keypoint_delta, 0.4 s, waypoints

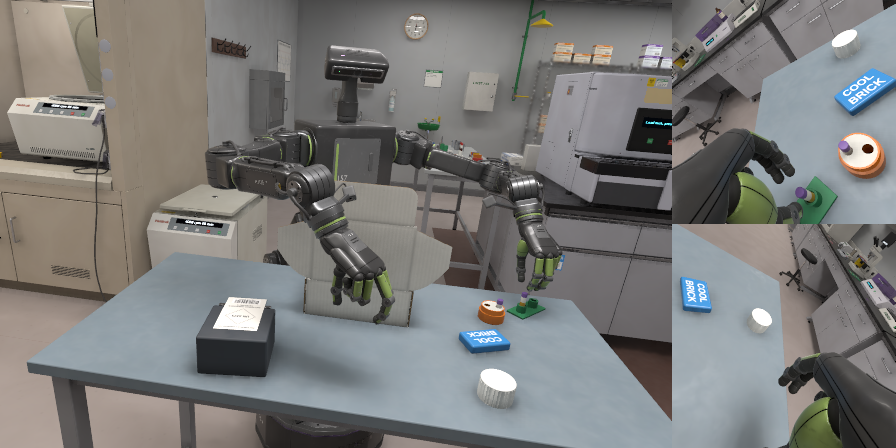R 64 360 645, 0 100 0, 84 0 -54, 68, tips 15 5 124, 24 89 125, 6 88 125, -10 40 66, -22 39 60. L 482 407 897, -1 100 0, -24 0 97, 27, tips 15 -26 125, 24 -68 126, 6 -68 126, -10 -40 66, -21 -39 59. Base. Camera 1342, 2 31 95, 100 -7 0

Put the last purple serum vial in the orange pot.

R500500500496500503503500498t500500500i500500500m500501500r500500500l500500500 L498529500501499495498499504t500498500i500502500m500502500r500500500l501500499 B500500500
